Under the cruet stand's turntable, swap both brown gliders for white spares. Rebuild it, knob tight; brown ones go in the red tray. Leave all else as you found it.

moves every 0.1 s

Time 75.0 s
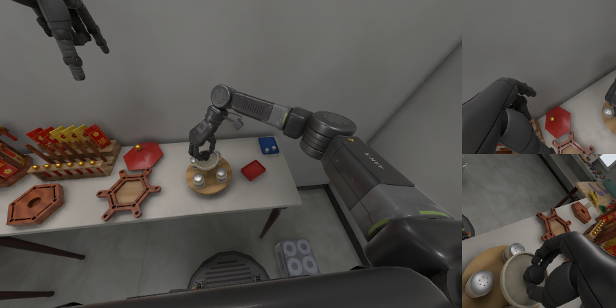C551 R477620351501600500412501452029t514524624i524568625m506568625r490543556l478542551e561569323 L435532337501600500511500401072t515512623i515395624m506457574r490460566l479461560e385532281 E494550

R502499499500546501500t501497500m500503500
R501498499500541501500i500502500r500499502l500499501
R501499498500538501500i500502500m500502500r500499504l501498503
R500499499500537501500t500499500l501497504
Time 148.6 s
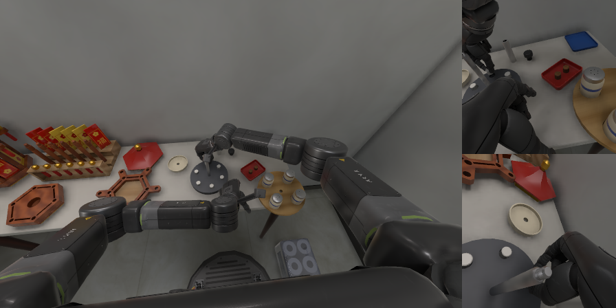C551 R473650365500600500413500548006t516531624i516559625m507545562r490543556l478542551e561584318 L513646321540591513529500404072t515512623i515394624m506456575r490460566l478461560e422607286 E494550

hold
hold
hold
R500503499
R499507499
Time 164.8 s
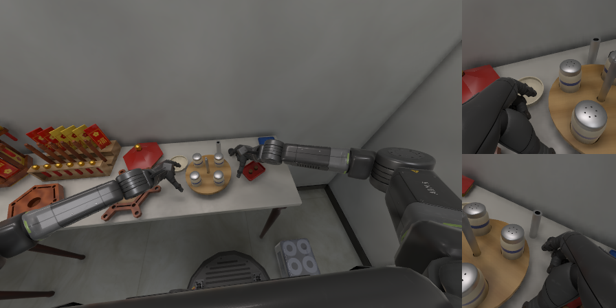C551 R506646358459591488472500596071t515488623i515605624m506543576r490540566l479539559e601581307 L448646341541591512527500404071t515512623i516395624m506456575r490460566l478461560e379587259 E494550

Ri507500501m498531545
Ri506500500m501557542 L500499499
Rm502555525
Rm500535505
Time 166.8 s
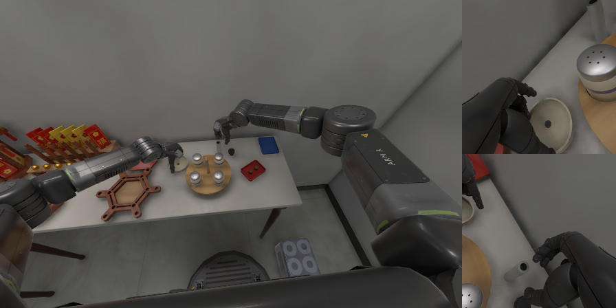C551 R490636387497600497437500578040t515518625i523574625m506574625r490540566l479539559e567565323 L438654368501600500485500401071t515512623i516395624m506456575r490460566l478461560e391581282 E494550

R486503493503496497500t500502500r500500499
Rr500500501
R500500498
R502499499500500500500
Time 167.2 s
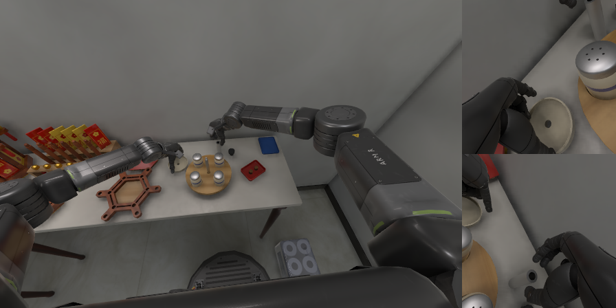C551 R486637386500600500434500575038t515520625i523573625m506573625r490540566l479539559e564565324 L438654368500600500485500401071t515512623i516395624m506456575r490460566l478461560e391581282 E494550

hold
R501500499
R500505499
R500510500
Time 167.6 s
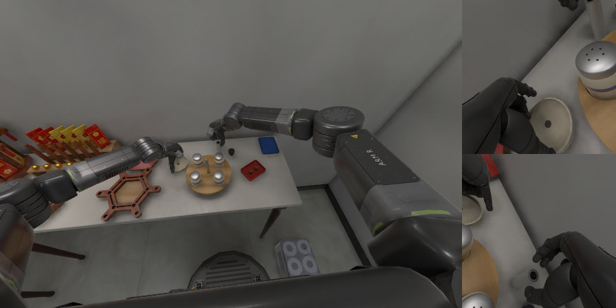C551 R486639386500600500434500575038t515520625i523573625m506573625r490540567l479539559e563566324 L438654368500600500485500401071t515512623i516395624m506456575r490460566l478461560e391581282 E494550

R500510500
R500508499
hold
hold
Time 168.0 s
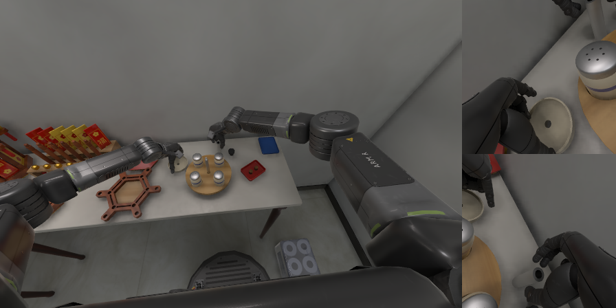C551 R486642386500600500434500575038t515520625i523573625m506573625r490540567l479539559e562568323 L438654368500600500485500401071t515512623i516395624m506456575r490460566l478461560e391581282 E494550

hold
Rt500504500i500497500m500497500
Rt500505500i500495500m500495500
Rt500505500i500495500
Rt500505500i500495500m500495500
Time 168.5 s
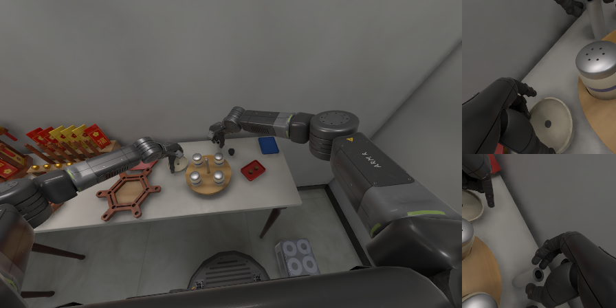C551 R486642386500600500434500575028t515525625i523568625m506569625r490540567l479539559e562568323 L438654368500600500485500401071t515512623i516395624m506456575r490460566l478461560e391581282 E494550

Rt500505500i500495500m500495500
Rt500505500i500495500m500495500
Rt500505500i500495500m500495500
Rt500505500i500495500m500495500
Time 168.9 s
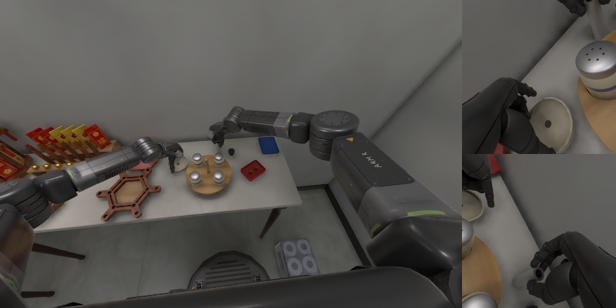C551 R486642386500600500434500575017t515530625i523562626m506563625r490540567l479539559e562568323 L438654368500600500485500401071t515512623i516395624m506456575r490460566l478461560e391581282 E494550

Rt500505500i500495500m500495500
Rt500500499i500494500m500501500
Rt500505498i500498499m500498499r500500499
Rt501511497i499497499m500496498r500500498l500500499
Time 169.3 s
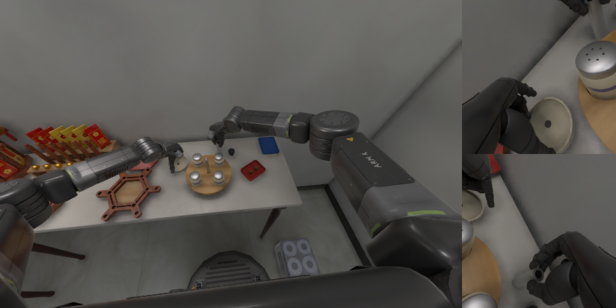C551 R486642386500600500434500575015t515530624i524559626m506562626r490540566l479539559e562568323 L438654368500600500485500401071t515512623i516395624m506456575r490460566l478461560e391581282 E494550

Rt501516496i499496498m500493498r500500497l500500497
R501499499t501512497m500494498r500500497l501500497
Rr500500497
Rr500500497l501501498
Rr500500497l500500498
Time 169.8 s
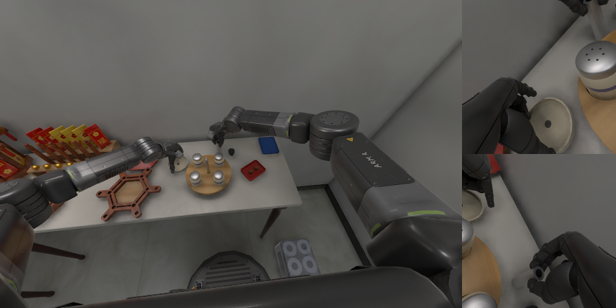C551 R486642386500600500434500575013t515532624i524560626m507562626r490540562l479540555e562568323 L438654368500600500485500401071t515512623i516395624m506456575r490460566l478461560e391581282 E494550

hold
Rt501511497m499493497r500500497l500500498
Rt501512497i499494498l500501498
Rr500501497l500501498
R502499499l500501498
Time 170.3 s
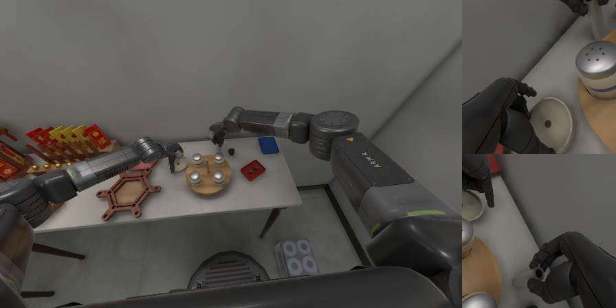C551 R486642386500600500434500575013t515532625i524559625m506562625r490540558l479540552e562568323 L438654368500600500485500401071t515512623i516395624m506456575r490460566l478461560e391581282 E494550

Rt501513496
Rr499501499l500501499
Rm500493497
Rt501513496r500502499
Rt501514496i498493498
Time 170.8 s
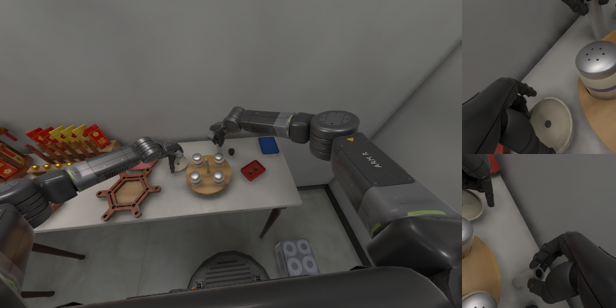C551 R486642386500600500434500575013t515532624i524559625m506562625r490542556l478542551e562568323 L438654368500600500485500401071t515512623i516395624m506456575r490460566l478461560e391581282 E494550

R501494499 L501498499500502500500
R501486499m500492497 L501498499500504500500
R501475499i499493497e504484503 L500498499500507500500
R501465498 L501498499500510501500
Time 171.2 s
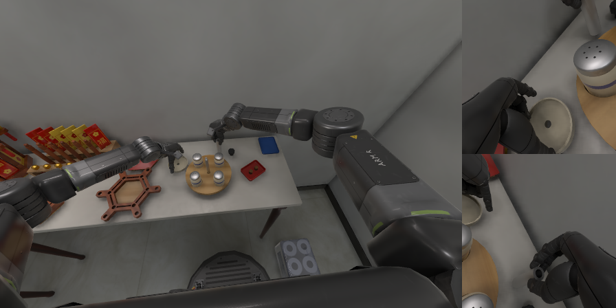C551 R486637386500600500434500575013t515532625i523559626m506561625r490543556l478542551e564565324 L438654368500600500479500402071t515512623i516395624m506456575r490460566l478461560e390581282 E494550

R500456495 L501498499501512501500e499491504
R498452490 L502499499500512500500
R498451485 L500499499500512500500
R496452480e509472500 L501499499500512500500
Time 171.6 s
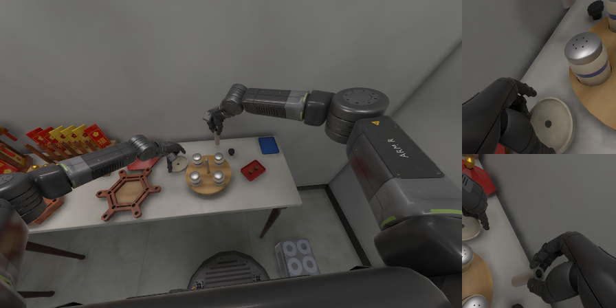C551 R485618382500600500434500575013t515532625i524559625m506561625r490543556l478542551e569554324 L438654368500600500462500408071t515512623i516395624m506456575r490460566l478461560e390577284 E494550

R494459474e507472499 L501498499500509500500
R492464467 L501499499500506500500
R491472460 L501499499500504500500
R490481456
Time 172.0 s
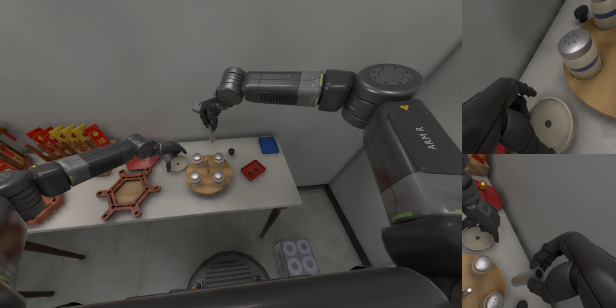C551 R482602368500600500434500575013t515532625i524559625m506561625r490543556l478542551e573543323 L438654368500600500452500412071t515512623i516395624m506456575r490460566l478461560e390576284 E494550

R490492457
R491500461
R493506471e495500501
R496509482e495501501
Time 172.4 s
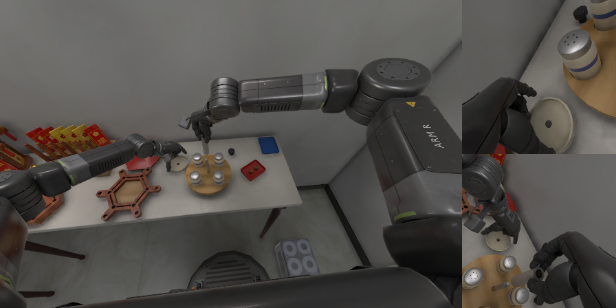C551 R478602353500600500434500575013t515532625i524559625m506561625r490543556l478542551e572541323 L438654368500600500452500412071t515512623i516395624m506456575r490460566l478461560e390577285 E494550

R498507491
hold
hold
hold
hold
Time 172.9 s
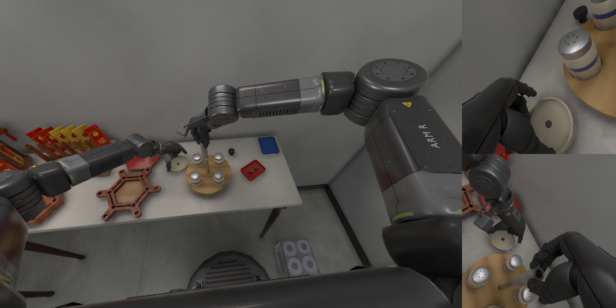C551 R477604350500600500434500575013t515532625i524559625m506561625r490543556l478542551e572542324 L438654368500600500452500412071t515512623i516395624m506456575r490460566l478461560e390576284 E494550

L501499499
hold
L502499499
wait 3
R502501499 L501500499
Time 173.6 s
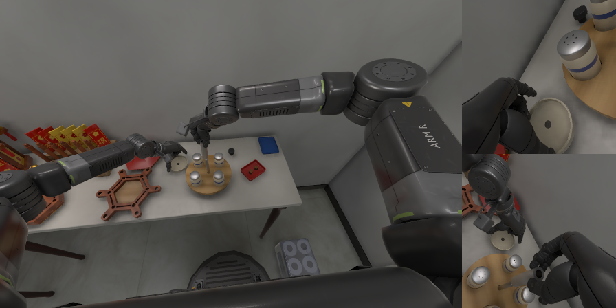C551 R477604351500600500434500575013t515532625i524559625m506561625r490543556l478542551e572542324 L438654368500600500452500412071t515512623i516395624m506456575r490460566l478461560e390577285 E494550

R502503499 L500502499
R502504499 L500504499
R501505499 L501504499
R501505499 L501503499
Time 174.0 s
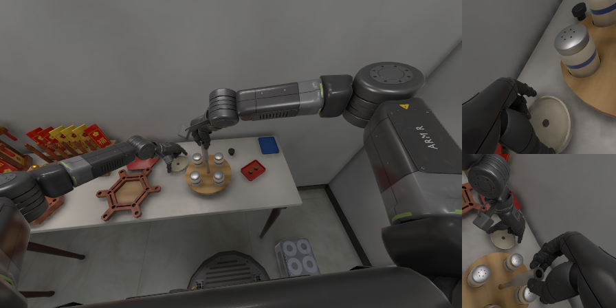C551 R478606350500600500434500575013t515532625i524559625m506561625r490543556l478542551e572543324 L438656368500600500452500412071t515512623i516395624m506456575r490460566l478461560e391578285 E494550

R501504499 L501502499
R501504499t502515495 L501502499
R501505499
R502505499
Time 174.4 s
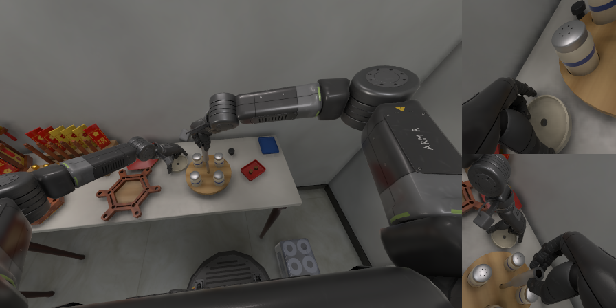C551 R478609351500600500434500575013t516532624i524559625m506561625r490543556l478542551e572545324 L438657368500600500452500412071t515512623i516395624m506456575r490460566l478461560e391578285 E494550

R502503499
R501501499
hold
L500499499
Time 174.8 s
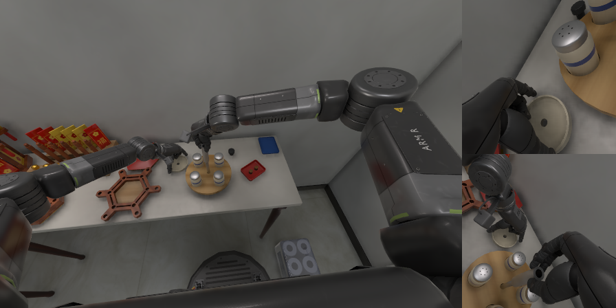C551 R478610351500600500434500575013t516532624i524559625m506561625r490543556l478542551e572545324 L438657368500600500452500412071t515512623i516395624m506456575r490460566l478461560e391578285 E494550

hold
R501502499 L501500499
R501509499 L501501499
R502516499 L501502499
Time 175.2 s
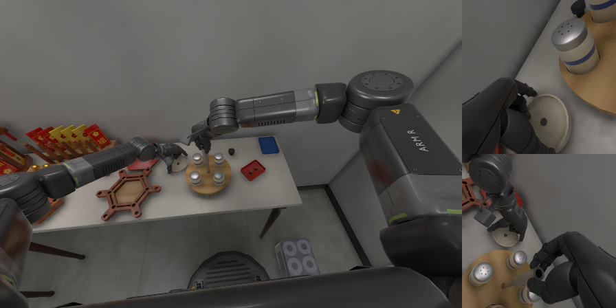C551 R478613351500600500434500575013t516532624i524559625m506561625r490543556l478542551e571547324 L438658368500600500452500412071t515512623i516395624m506456575r490460566l478461560e391579285 E494550

R502522499
R501526500e496514501
R501527499
R501525499
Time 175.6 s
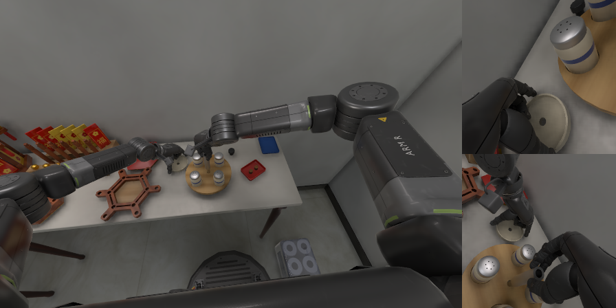C551 R478624350500600500434500575013t516532624i524559625m506561625r490543556l478542551e570552324 L438658368500600500452500412071t515512623i516395624m506456575r490460566l478461560e391579285 E494550

R501522499
R501517500
R501511500
R501506499
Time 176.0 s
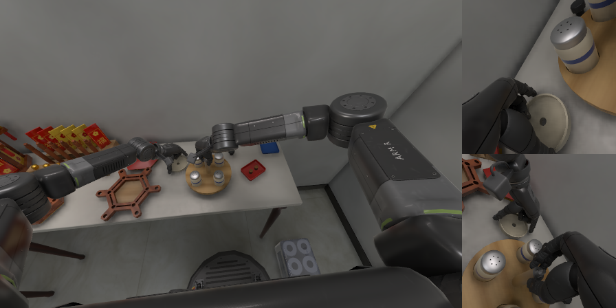C551 R478631351500600500434500575013t516532624i524559625m506561625r490543556l478542551e569558324 L438658368500600500452500412071t515512623i516395624m506456575r490460566l478461560e391579285 E494550

hold
Rt500515496
Rt500512496i499495498m500494497 Lt500494501i499502500
Rt500504499i499498499m500498499 Lt500491501i499504501
Rt500499500i500501500m500501500 Li499506501
Rt500499500i500501500m500501500 Lt500499500i500509501
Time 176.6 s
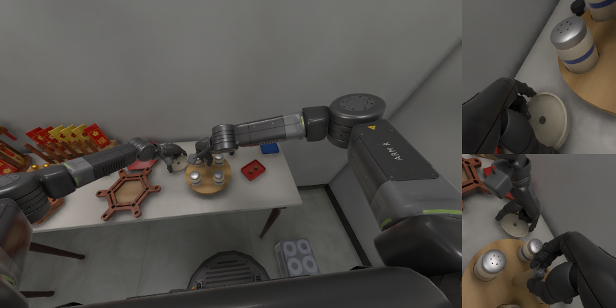C551 R478631350500600500434500575015t516531625i524560625m506562625r490543556l478542551e569558324 L438658368500600500452500412063t515505624i515398625m506456575r490460566l478461560e391579285 E494550

Rt500499500i500502500m500502500 Lt500497501i500506502
Rt500498500i500502500m500502500 Lt500489502i500508502m500500498r500500498l501499498
Rt500495500i500506500m500505500r500500501l500500501 Lt500481502i500512502m500500497r500500497l501500497
Rt500490500i500511500m500510500r500500503l500500503 Lt500481502i500515502m500500497l501500497
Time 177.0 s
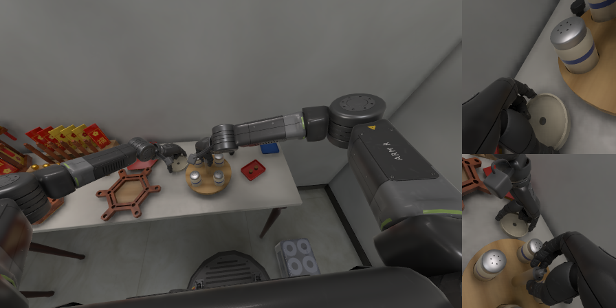C551 R478631350500600500434500575021t516528625i524563625m506565625r490543556l478542551e569558324 L438658368500600500452500412061t515505624i515401625m506456573r490460564l479461558e391579285 E494550

Rt499492500r500499503l500499503 Lm500500497r500500497l501500497
Rr500498506l501498505 Li501516503m500500497r500500497
Rr500499504 Lt500484502m500500497l500500498
Rr499500504l500500503 Lm500500497r500500497l500500498
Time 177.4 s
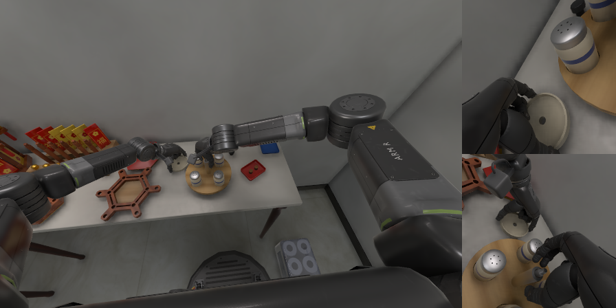C551 R478631350500600500434500575037t515520625i524573625m506573625r490541562l479540556e569558324 L438658368500600500452500412060t515504625i515400625m507456569r490460561l479461555e391579285 E494550

Rr500500502l500500502
Rr500500502l500500502 Lm500500497r500499497l500499498
Rr500500502
Rr500500502 Lt501484501m500500497r500499498l500499498
Rr500499501
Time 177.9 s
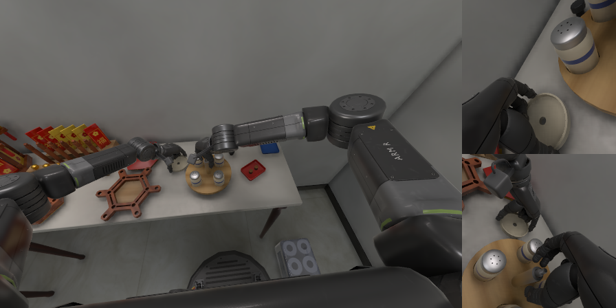C551 R478631350500600500434500575038t515520625i524573625m506574625r490541566l478540559e569558324 L438658368500600500452500412061t515504624i515401625m507456564r490459557l478460552e391579285 E494550

R501498500r500499501l501499501
R501491500 Lm500499498r500499499l500499499
R501483499500499500500t500498500i500502500m500502500 L501498499
R502477499t500497500i500503500m500503500e504484500 L501491499500499500500
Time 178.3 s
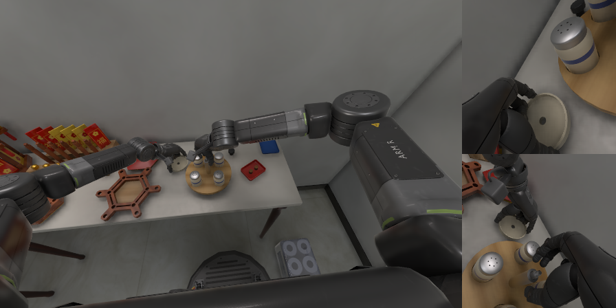C551 R478627350500600500434500575040t515519625i524574625m506575625r490540566l479539560e570557324 L438658368500600500452500412061t515504624i515401626m507455562r490458556l478459551e391579284 E494550

R502474499500499500500i500503500e504481500 L501481499500498500500i500515502r499498499
R504478503e503485500 L502468500500497500500
R508486509500499500500e507491499 L505459498500496500500
R515493519e510494498 L509450496500495500500
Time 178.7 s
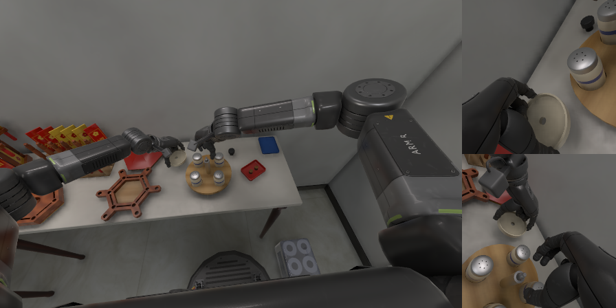C551 R480619354500600500433500574044t515517625i524576625m506576625r490540566l479539560e572551324 L439644367500600500457500410061t515504624i515401625m507455562r490457556l478458551e388574283 E494550

R522500528500499501500 L514448494500495500500
R527508534500498500500 L520451491500495500500
R530515537500498500500 L527456487500495500500
R529521537500498500500 L534461485500495500500e504486509
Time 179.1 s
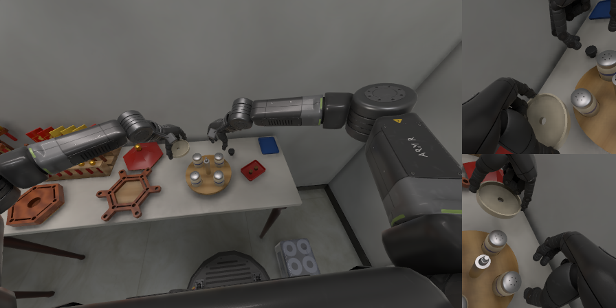C551 R491624369500600499431500572044t515517625i524576625m506576625r490540566l479539560e577552323 L449624363500600501464501407061t515504624i515401625m507455562r490457556l478458551e385566283 E494550

R527527534 L539468482499495500500e509488513
R523532530501498500500 L544478480499494500500e514495516
R520536526 L546486479500494500500e518500518
R515539519501498500500 L545496479500495500500e521504519
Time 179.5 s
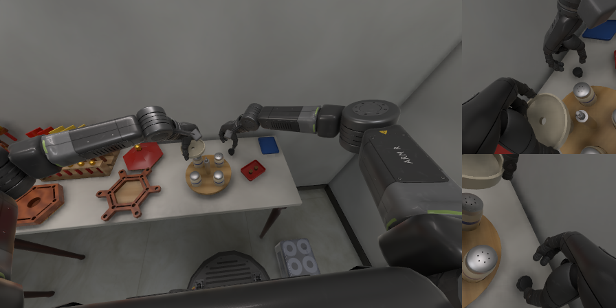C551 R500639382500600499429501570044t515517625i524576625m506576625r490540566l479539560e577561322 L467616355500600501472501404061t515504624i515401625m507455562r490457556l478458551e391563290 E494550

R510536512 L538503482500496500500
R505528505 L527508487499497500500
R502519501500499500500 L516509492500498500500
R500509499 L506506496500499500500
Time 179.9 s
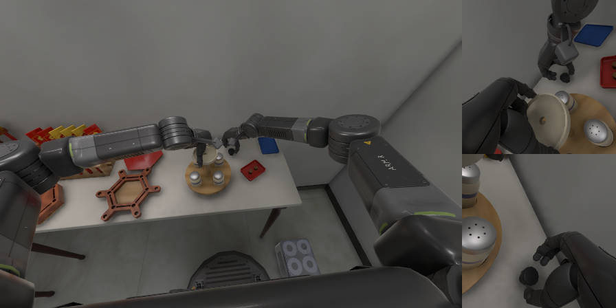C551 R502650384500600499428501569044t515517625i524576625m506576625r490540566l479539560e573570321 L477620351500600500476500403061t515504624i515401625m507455562r490457556l478458551e398567295 E494550

hold
hold
R500498499
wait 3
R499498499
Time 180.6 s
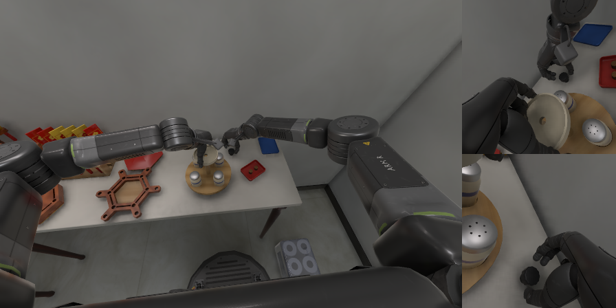C551 R502651384500600500428500569044t515517625i524576625m506576625r490540566l479539560e573570321 L477620351500600500476500403061t515504624i515401625m507455562r490457556l478458551e398567295 E494550

hold
Lt501483502i500514502
hold
hold
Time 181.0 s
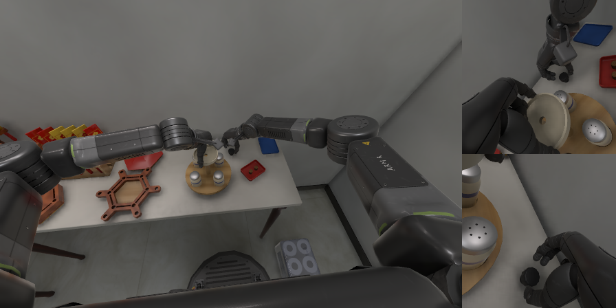C551 R502650384500600500428500569044t515517625i524576625m506576625r490540566l479539560e573570321 L477620351500600500476500403061t516504624i515401625m507455562r490457556l478458551e398567295 E494550

R501500499 L500500499
R501502499 L500502499
R501504500 L500503498
R500504500 L500504498
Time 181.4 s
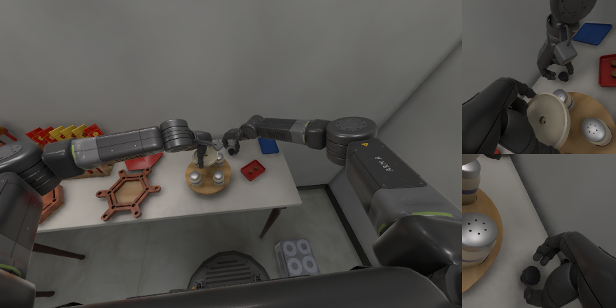C551 R502652385500600500428500569044t515517625i524576625m506576625r490540566l479539560e573571321 L477621350500600500476500403061t516504625i514401625m507455562r490457556l478458551e398568295 E494550

R500504499 L500504498
R500503499 L500504499
R500503499 L500505499
R500502499 L500505499
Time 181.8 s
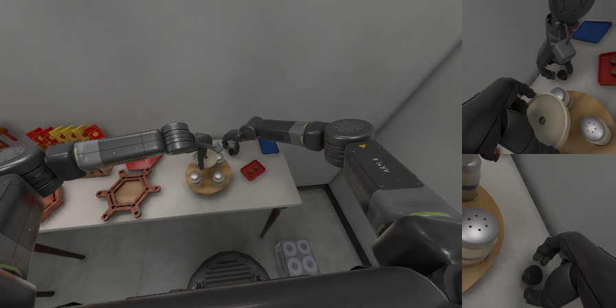C551 R502654385500600500428500569044t515517625i524576625m506576625r490540566l479539560e572573321 L477624350500600500476500403061t516504625i514401625m507455562r490457556l478458551e398569295 E494550

L500504499t499483502
L500504499
R500499498
hold
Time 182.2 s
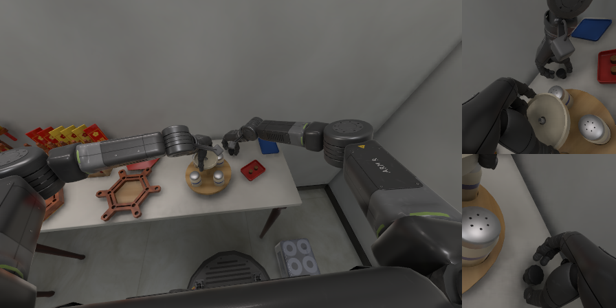C551 R502654385500600500428500569044t515517625i524576625m506576625r490540566l479539560e572573321 L477626350500600500476500403061t515504625i514401625m507455562r490457556l478458551e398570294 E494550

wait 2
R501500499 L501500499
R501502499t500504500i500498500m500497500 L501502499t500487501i501511502
R500502499t500507500i500495500m500495500 Lt500496501i500504501
Rm500495500 L500500499t500501500i500499500
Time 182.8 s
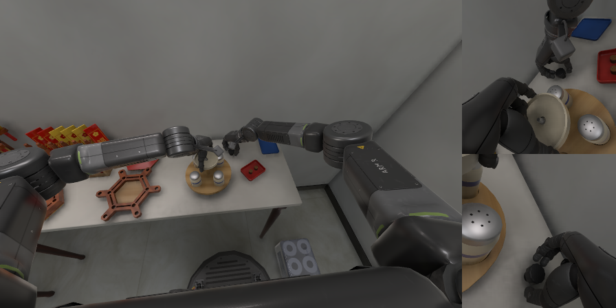C551 R502655385500600500428500569038t515521625i524574625m506574625r490540566l479539560e572574321 L477627350500600500476500403062t515504624i515401625m507455562r490457556l478458551e399571294 E494550

Rt500505500i500496500m500495500 Lt500501500i500499500
Rt500505500i500496500m500495500 Lt500501500i500498500
Rt500505500i500496500m500495500 Lt500502500i500498500
Rt500505500i500496500m500495500 Lt500505499i500496499m500501502r500501501l500501501
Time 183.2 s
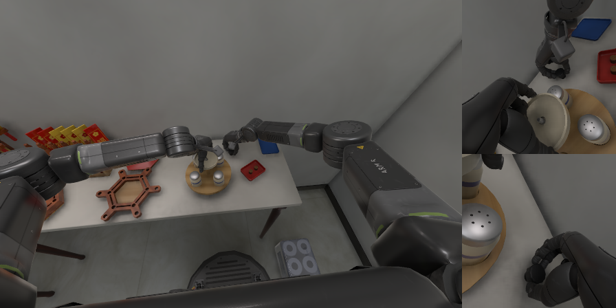C551 R502655385500600500428500569027t515526625i524569625m506568626r490540566l479539560e571574321 L477627350500600500476500403066t515507624i515397625m507455562r490457556l478458551e399571294 E494550

Rt500500499i500496500m500500499 Lm500501506r500501502
Rt500502499i499500500m500498499 Lm500500507r500502506l501502505
Rt500508498i499499500m500496499r500500499l500500499 Lt501502500m500500506r500501504l501501504
Rt501514497i499497499m500494499r500500497l500500497 Li501500500m500500506r500503504l501502504
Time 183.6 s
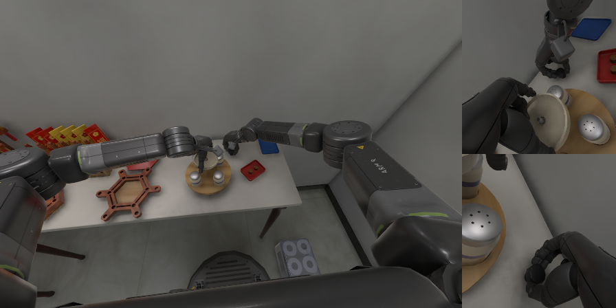C551 R502655385500600500428500569026t515526624i523568625m506567625r490540566l479539560e572574321 L477627350500600500476500403072t515512623i515394624m507456569r490459561l478460555e399571294 E494550

Rt501515497i500494499m500493498l501500497 Lt500501500r500501505l501500504
Rr500500497
Ri499494498m499492497r500500497l501501497 Lm500500501r500499503l500500503
Rt501513496r500500497
